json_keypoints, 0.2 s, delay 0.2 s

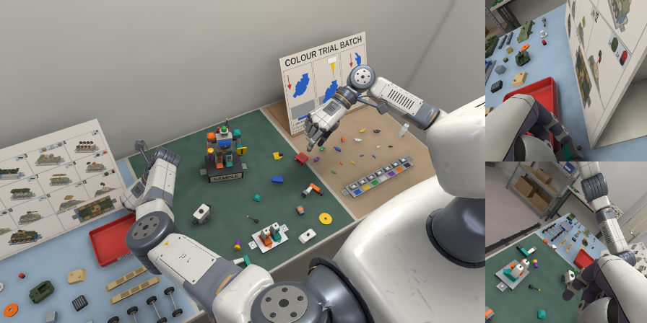R 467 -198 231, -5 26 -97, -18 95 26, 23, tips 15 20 124, 15 73 126, 7 43 74, -10 40 66, -21 39 60. L 652 329 29, 18 5 -98, 23 -97 -1, 7, tips 14 -31 124, 15 -60 125, 7 -44 66, -10 -41 57, -21 -40 52. Base. Camera 40 340 960, 51 -34 -79, -50 -87 5
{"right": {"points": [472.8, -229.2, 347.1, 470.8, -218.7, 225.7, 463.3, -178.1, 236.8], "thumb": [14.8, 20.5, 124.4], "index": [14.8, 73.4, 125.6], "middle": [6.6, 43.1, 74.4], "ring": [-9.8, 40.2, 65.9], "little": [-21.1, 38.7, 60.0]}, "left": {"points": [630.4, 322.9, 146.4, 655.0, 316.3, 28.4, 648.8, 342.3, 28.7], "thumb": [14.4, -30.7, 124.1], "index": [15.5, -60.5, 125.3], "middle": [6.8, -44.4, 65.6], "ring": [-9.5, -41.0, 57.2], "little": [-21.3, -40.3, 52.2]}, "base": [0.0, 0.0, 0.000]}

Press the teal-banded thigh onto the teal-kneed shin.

{"right": {"points": [472.4, -229.3, 347.2, 470.3, -218.8, 225.8, 462.9, -178.4, 236.9], "thumb": [14.9, 20.2, 124.4], "index": [14.7, 73.1, 125.6], "middle": [6.6, 43.2, 74.6], "ring": [-9.9, 40.2, 65.6], "little": [-20.8, 38.6, 60.1]}, "left": {"points": [616.6, 304.4, 204.9, 639.1, 298.5, 86.7, 636.7, 318.3, 87.0], "thumb": [17.4, -45.7, 120.1], "index": [17.6, -46.5, 120.4], "middle": [6.8, -45.4, 63.0], "ring": [-10.5, -42.1, 55.9], "little": [-21.3, -41.5, 51.0]}, "base": [-0.1, 0.1, 0.000]}
